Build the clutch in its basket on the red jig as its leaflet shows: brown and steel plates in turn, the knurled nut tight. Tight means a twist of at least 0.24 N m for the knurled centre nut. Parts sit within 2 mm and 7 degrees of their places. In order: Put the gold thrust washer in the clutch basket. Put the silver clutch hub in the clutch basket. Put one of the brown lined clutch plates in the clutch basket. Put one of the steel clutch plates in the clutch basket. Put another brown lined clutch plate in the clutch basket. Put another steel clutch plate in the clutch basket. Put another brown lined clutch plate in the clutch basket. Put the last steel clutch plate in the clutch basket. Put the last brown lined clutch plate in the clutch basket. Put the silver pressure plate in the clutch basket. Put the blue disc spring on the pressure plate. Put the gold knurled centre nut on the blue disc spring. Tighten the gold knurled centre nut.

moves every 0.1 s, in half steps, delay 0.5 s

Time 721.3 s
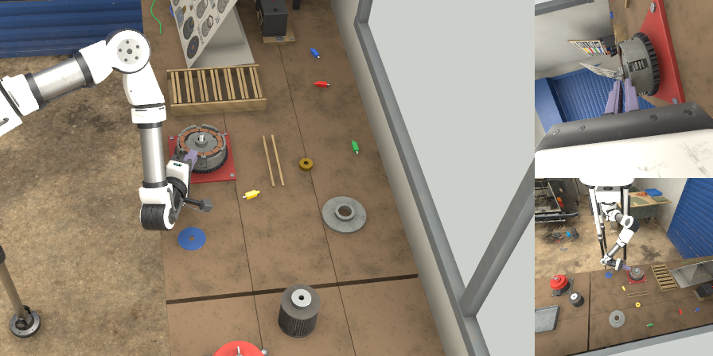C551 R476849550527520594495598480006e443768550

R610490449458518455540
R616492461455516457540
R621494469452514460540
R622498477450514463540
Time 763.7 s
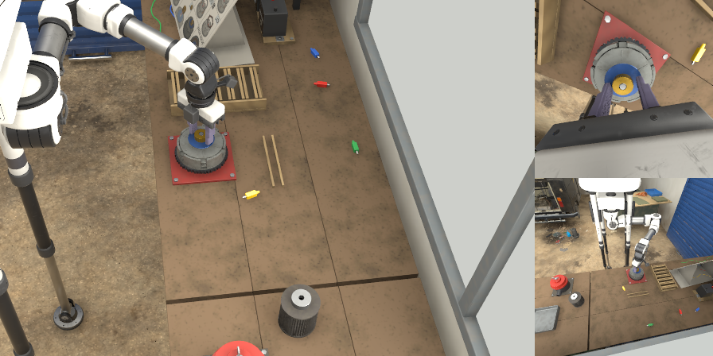C551 R480847564501600499584499446043e400781603

R500500500500416500478
R500500500500452500500
R500500500500482500500
hold
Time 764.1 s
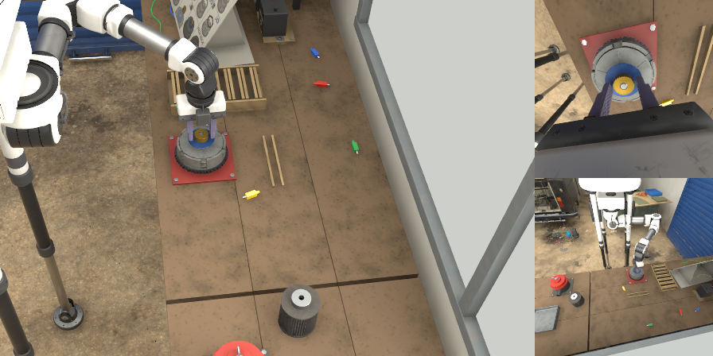C551 R480846564501600499595499531043e399782603

hold
hold
hold
hold
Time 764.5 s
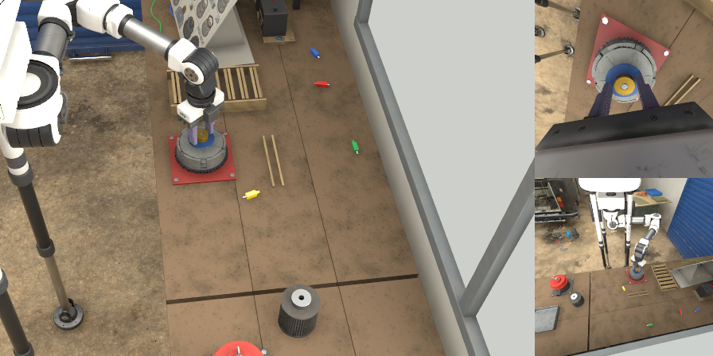C551 R480847564501600500568499574035e399781603

R498500499499532502500
R498500499499568502500
R498500499499596502500e503504499
R498500499500612500500
R498500499500620500500
R498500499502622501500
